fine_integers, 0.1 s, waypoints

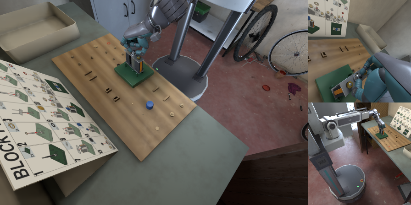R 661 -42 929, 1 0 -100, 28 -96 0, 0, tips 18 34 104, 18 63 105, 7 32 78, -8 29 72, -16 29 62. Base. Camera 1009 247 1325, -46 -21 -86, -57 81 11
66142,-4237,92916,-31068,-4403,-100,0,1757,3376,10373,1822,6289,10460,681,3226,7830,-819,2902,7177,-1623,2943,6164,0,0,0

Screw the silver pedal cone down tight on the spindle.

66154,-4236,92955,-31262,-3805,79,79,1761,3189,10383,1826,6374,10456,678,3245,7878,-825,2907,7169,-1592,2948,6231,42,37,1
